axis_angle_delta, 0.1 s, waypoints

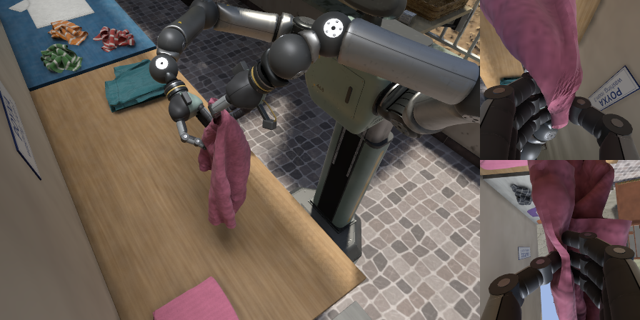R 597 -3 1250, -1 88 -48, -100 -1 0, 0, tips 0 -5 142, 23 11 147, 0 11 146, -23 11 147. L 573 38 1378, 37 -52 -77, 93 19 32, 1, tips 0 7 142, 23 -12 147, 0 -12 146, -23 -12 147. Base. Camera 842 546 1898, -34 -54 -77, -84 55 -1

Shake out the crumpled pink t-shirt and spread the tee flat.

right position: 0.0 -0.8 1.8; rotation: -0.95 -0.28 -0.09 5.2; thumb: 0.0 0.9 -0.5; index: 0.0 0.0 0.0; middle: 0.0 -1.5 -0.7; ring: 0.0 0.0 0.0
left position: 0.2 0.9 -0.4; rotation: 0.22 -0.02 0.98 0.3; gripper: 0.0; thumb: 0.0 -1.1 -0.6; index: 0.0 0.1 0.0; middle: 0.0 1.5 -0.7; ring: 0.0 0.0 0.0
base: 0.0 0.0 0.0
